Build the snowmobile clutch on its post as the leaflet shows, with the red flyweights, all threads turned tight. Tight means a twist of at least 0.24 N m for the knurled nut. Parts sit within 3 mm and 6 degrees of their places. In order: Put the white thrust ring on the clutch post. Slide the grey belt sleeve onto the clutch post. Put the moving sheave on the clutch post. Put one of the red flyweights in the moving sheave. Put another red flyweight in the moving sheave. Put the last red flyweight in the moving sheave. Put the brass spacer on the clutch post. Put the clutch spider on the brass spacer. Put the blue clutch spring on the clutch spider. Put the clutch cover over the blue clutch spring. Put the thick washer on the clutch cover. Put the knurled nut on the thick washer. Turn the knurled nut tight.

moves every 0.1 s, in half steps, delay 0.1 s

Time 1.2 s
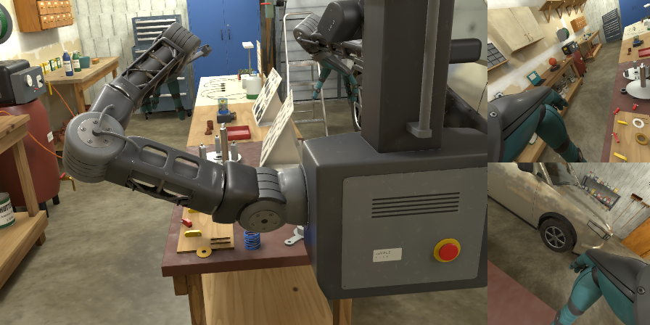C520 R564579603487599509598511517096t515488623i521606624m504606625r487607622e596552522 L445570545499599516575511435096t515512623i521394624m504394625r487393622e431560443

hold
R500496500 L500498500
R500488500e500488500 L500490500e500488500
R500478500e502474500 L500478500e500476500
R500466500e502462500 L500464500e500464500
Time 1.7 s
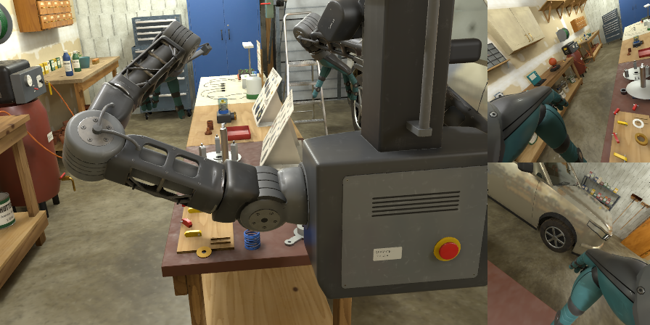C520 R564577603488599509598511517096t515488623i521606624m504606625r487607622e596551522 L445569545499599516575511435096t515512623i521394624m504394625r487393622e431560443

R500456500e498462500 L500456500e500458500
R500446500e492464501 L500446500e502450500
R500448500e492464501 L500448500e502450500
R500456500e496462501 L500454500e502454500
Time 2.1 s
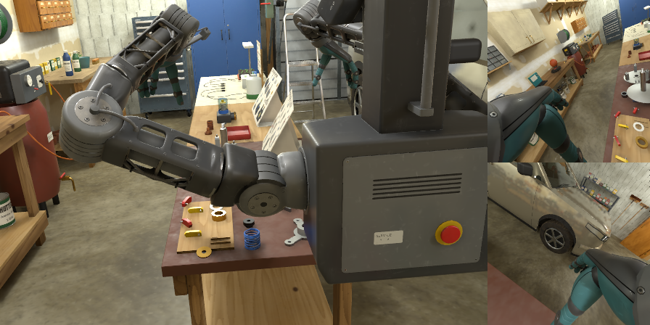C520 R564567603487599509598511516096t515488623i521606624m504606625r487607622e595544522 L445559545499599516575511435096t515512623i521394624m504394625r487393622e431551443

R500462500e500460500 L500460500e500460500
R500460500e498462500 L500460500e500460500
R500460502e498462500 L500460500e500460500
R498462500e500458500 L500460500e498460500
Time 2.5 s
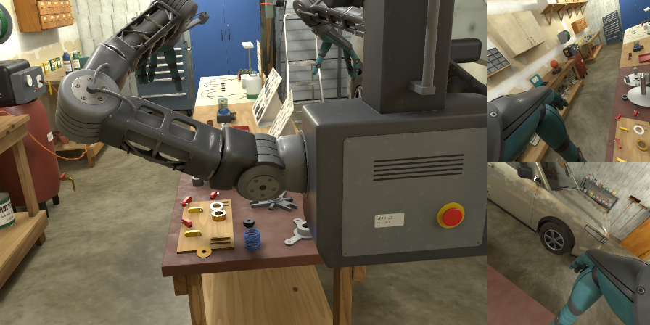C520 R564559603487599509598511517096t515488623i521606624m504606625r487607622e595536522 L445550545499599516575511435096t515512623i521394624m504394625r487393622e432542443

R498458500e500456500 L500458500e498458500
R500454500e502454500 L500456500e500456500
R500454500e500456500 L500454500e500454500
R500456500e500456500 L500456500e500456500
